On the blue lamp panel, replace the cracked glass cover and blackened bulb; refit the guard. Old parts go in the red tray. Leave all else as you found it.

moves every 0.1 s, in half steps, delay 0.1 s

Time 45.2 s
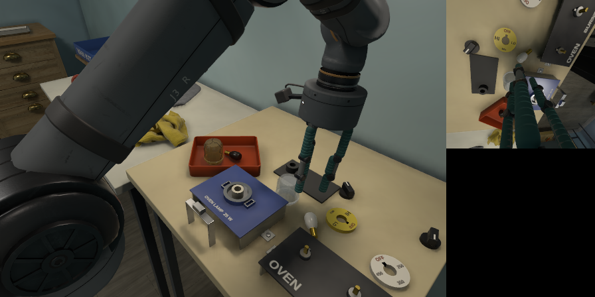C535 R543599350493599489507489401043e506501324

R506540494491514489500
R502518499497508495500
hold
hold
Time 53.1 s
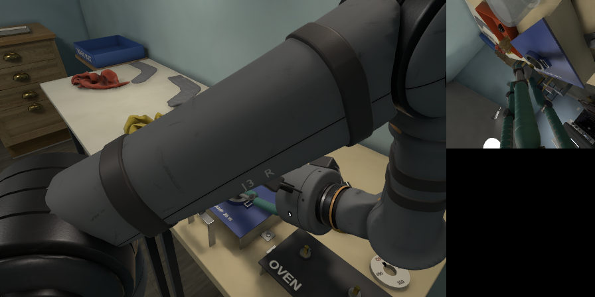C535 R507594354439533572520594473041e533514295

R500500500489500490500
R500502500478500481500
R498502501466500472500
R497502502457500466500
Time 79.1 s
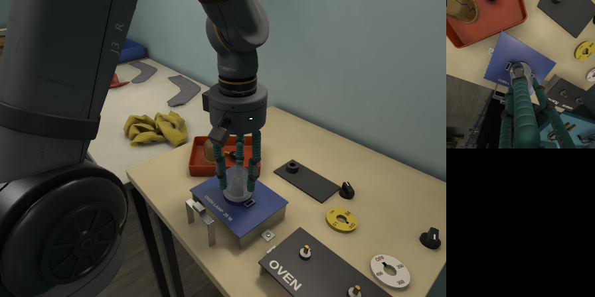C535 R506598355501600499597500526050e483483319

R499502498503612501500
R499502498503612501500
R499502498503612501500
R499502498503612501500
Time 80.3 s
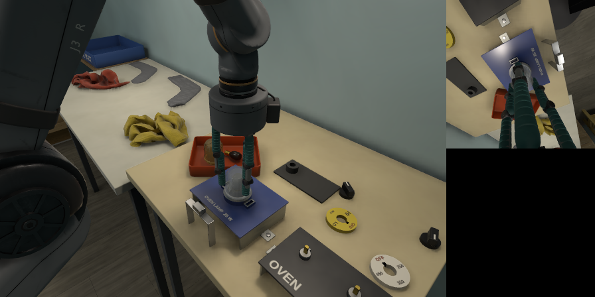C535 R506598355500600499436500423050e477484322

R500502500501610502500
R500502500501612502500
R500502500501608502500
R501502497503594501500
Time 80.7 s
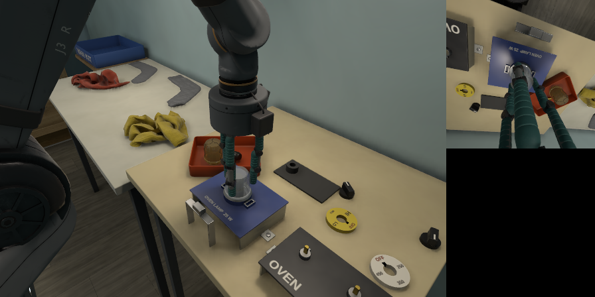C535 R506599355500600499400500497050e475485323

R501502497503572501500
R501500497500540500500
R502500499500514500500
hold
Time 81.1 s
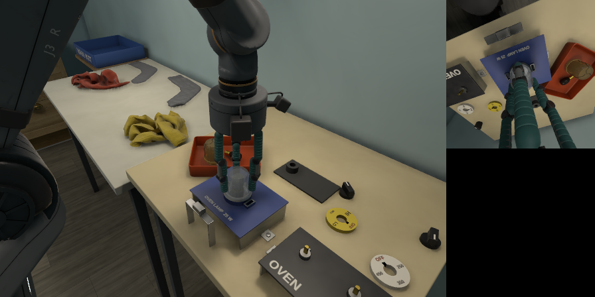C535 R506599355500600500412500548050e473486324

hold
R502500499500470500511
R502500499500440500500
R502502499500412500500
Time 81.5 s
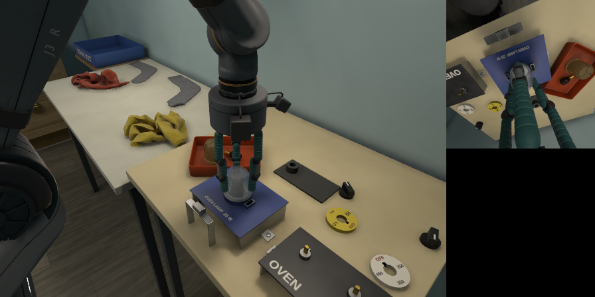C535 R506599355500600500409500542050e474486324

R500500500500396500500
R500500500499388498500
R501500502499388498500
R500500500500388500500
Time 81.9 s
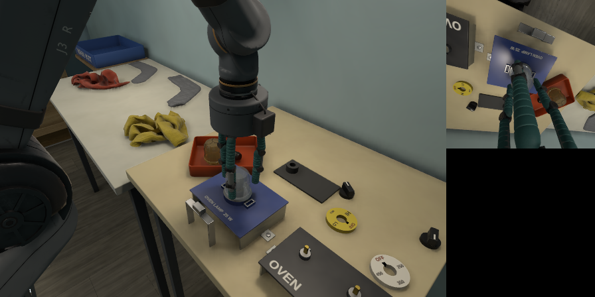C535 R506599355500600500404500471061e475485323

R500500500500386500500
R500500500500388500500
R500500500500388500500
R500500500500388500500
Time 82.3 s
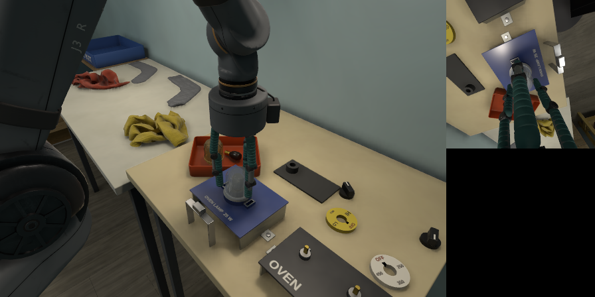C535 R506599355500600500458500409061e477484322

R500500500500388500500
R500500500500388500500
R500500500500386500500
R500500500499386498500
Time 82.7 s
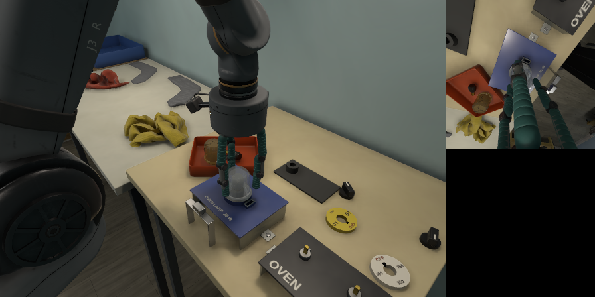C535 R506599355500600500540500408061e480483321

R500500500499388498500
R498500501500388500500
R500500500498388501500
R500500500500386500500
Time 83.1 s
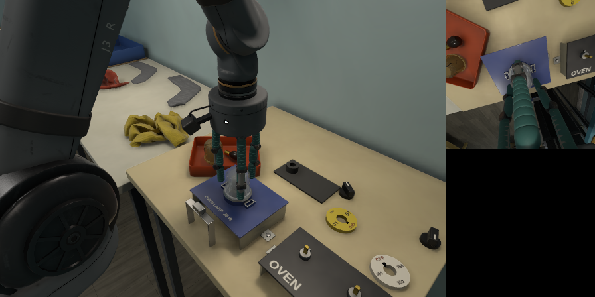C535 R506599355500600500595500470061e482483319

R500500500500386500500
R500500500499390498500
R500500500499390498500
R498500501500388500500e503502498
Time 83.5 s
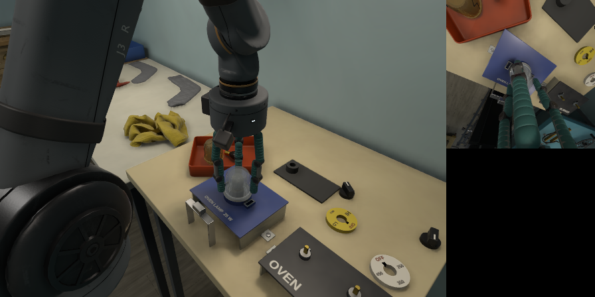C535 R506599354500600500586500552061e484484318

R500500500500386500500
R500500500499388498500
R500500500499390498500
R501500502500406500500
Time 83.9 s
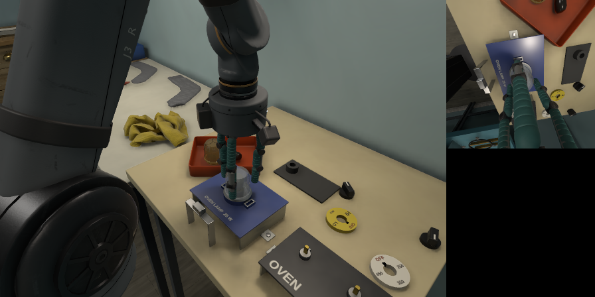C535 R506599355500600500519500598061e485484317

R500500500500434500486
R500500500500488500500
R500500500500542500500
R500502500500582500500
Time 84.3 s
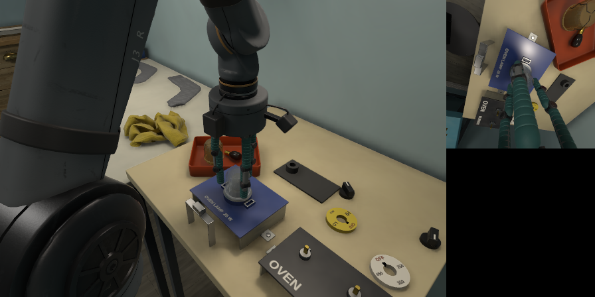C535 R506599355500600500473500596054e486484316

R500502500501604502500
R500502500501612502500
R500502500501612502496
R500502500501614502500
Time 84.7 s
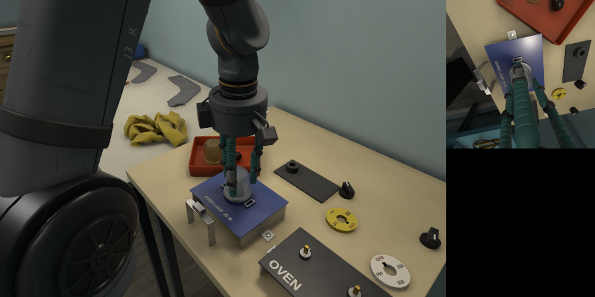C535 R506599355500600500542500591050e485484317

R500502500501614502500
R500502500501614502500
R500502500502612503500
R499502498504612502500
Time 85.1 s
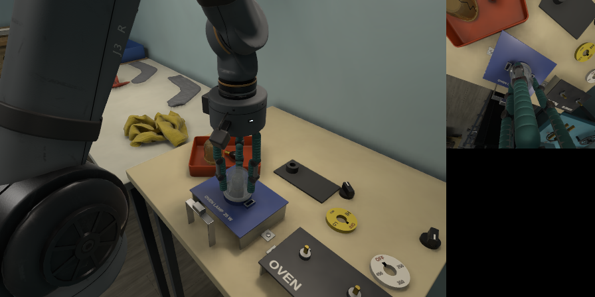C535 R506599355501600499596499528050e483484319

R500502500503614501500
R500502500501612502500
R500502500501612502500
R500502500503612501500
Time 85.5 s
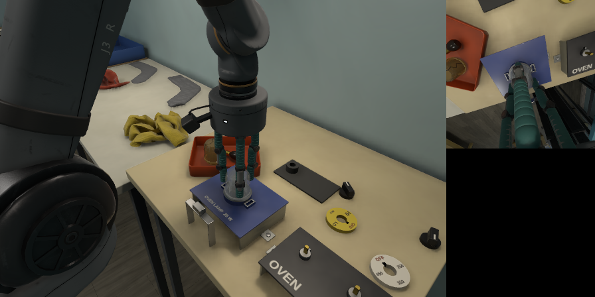C535 R506599355500600499584499446050e481484320

R500502500503614501500
R500502500503612501500
R500502500503612501500
R502502499503612501500
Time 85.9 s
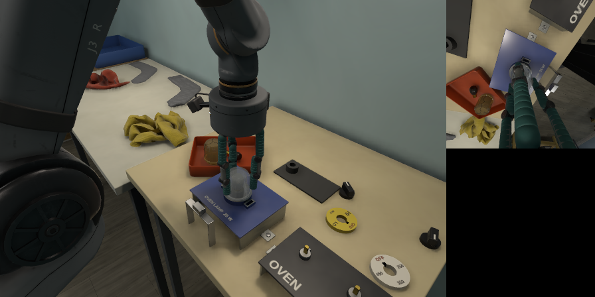C535 R506599355500600499516499401050e479484322

R502502499503612501500
R502502499501614502500
R502502499501610502500
R499500498500472500500
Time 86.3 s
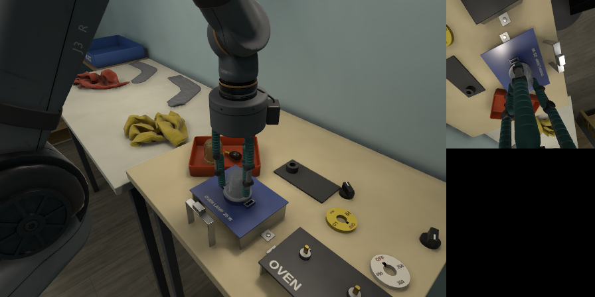C535 R506599355500600500438500422051e478485323

hold
hold
hold
hold
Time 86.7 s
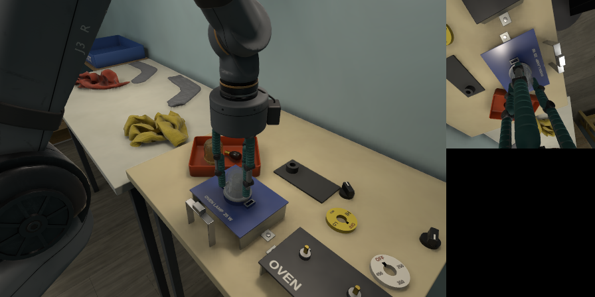C535 R506599355500600500448500415050e478484322

R500500500500534500500
R500500500500568500500
R500500500500568500500
R500500500500546500500
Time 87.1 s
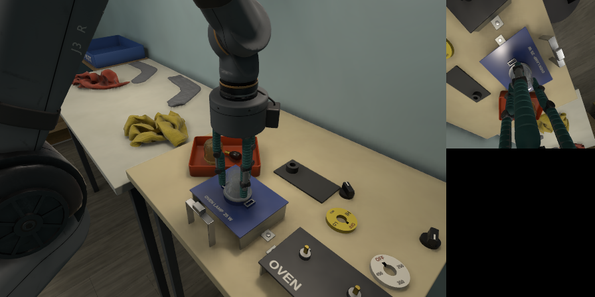C535 R506599355500600500428500430050e477485323

R500500500500526500500
hold
hold
R502500499500504500513
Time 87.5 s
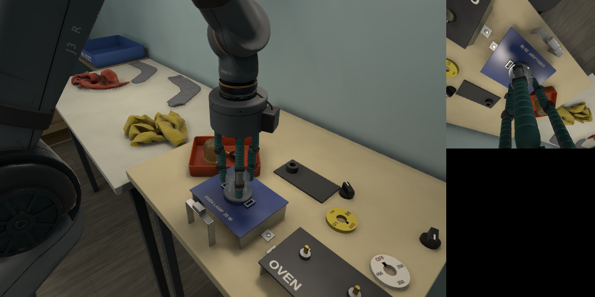C535 R506599355500600500416500446050e477485323

hold
hold
hold
hold
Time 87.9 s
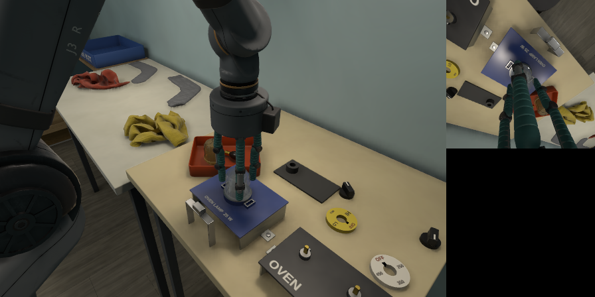C535 R506599355500600500415500447063e477485323

hold
hold
R500488500500494500500
R500474500500486500500
R498458497500476500500
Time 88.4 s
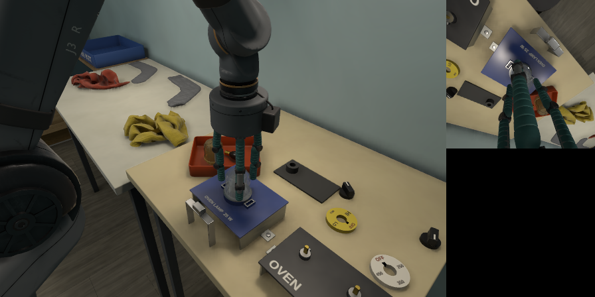C535 R506599355500600500416500446063e476485323

R492450491500468500473
R476456477500464500500
R458472460500462500500
R440490443499462498500
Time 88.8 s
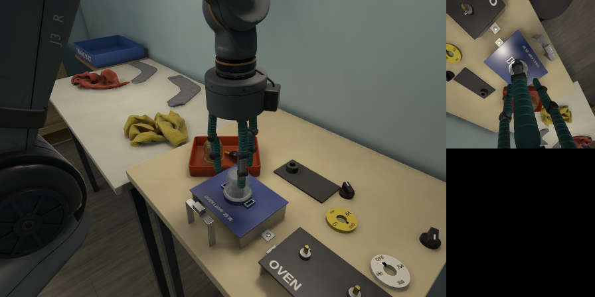C535 R504589352500600500430500429058e472480317

R431506437497462499500
R440524446498464501500
R456534461498466501500
R476532477498474501500
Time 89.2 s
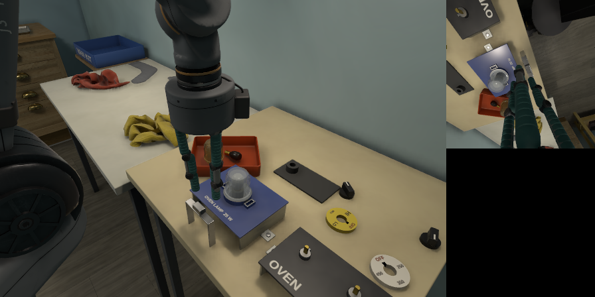C535 R490590340501600501453501412036e462475307

R490524492498484501500
R498512497498492501500
hold
hold
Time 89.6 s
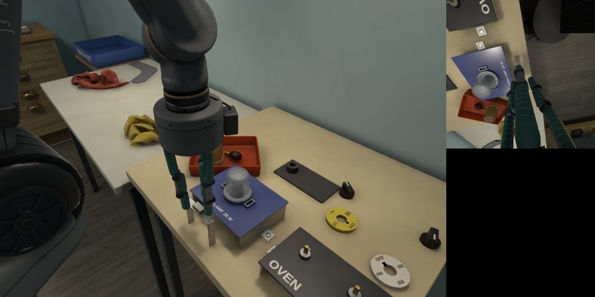C535 R487595337501600500466500406036e463475308

hold
hold
R500506500
R502514499
R502520499
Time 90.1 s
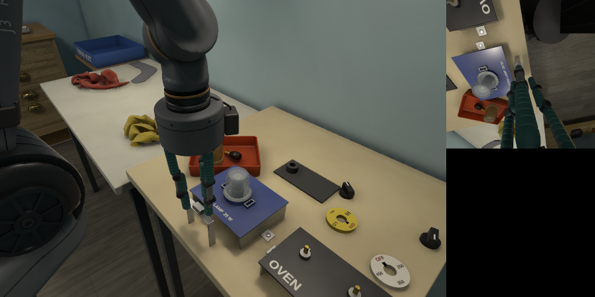C535 R487595337500600500466500406036e463475309

R502522499
R502516499
R500510500
R500506500
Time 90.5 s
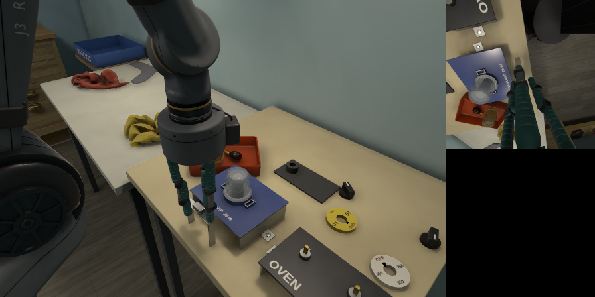C535 R488599337500600500466500406036e466477311

R500502500
hold
R500500500500500500472
hold
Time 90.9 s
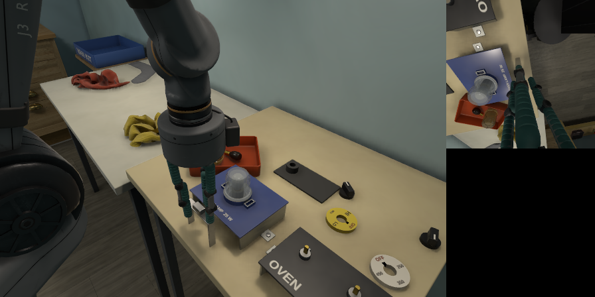C535 R488600337500600500465500406036e466477312

hold
hold
hold
hold
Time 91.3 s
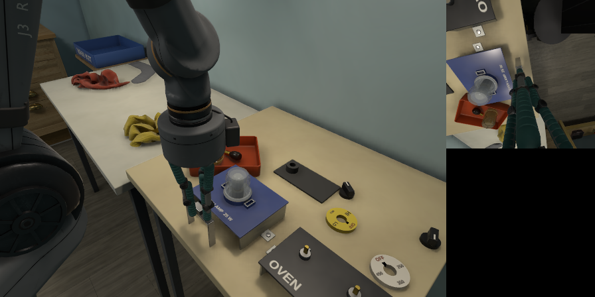C535 R488600337500600500465500406019e466477312

hold
hold
hold
hold
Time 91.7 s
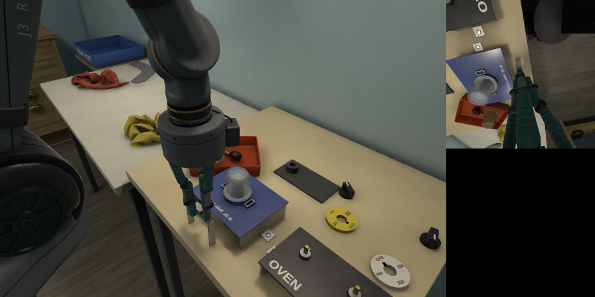C535 R488600337500600500466500406018e466477312

R500488500
R500474500
R500452500
R501438502
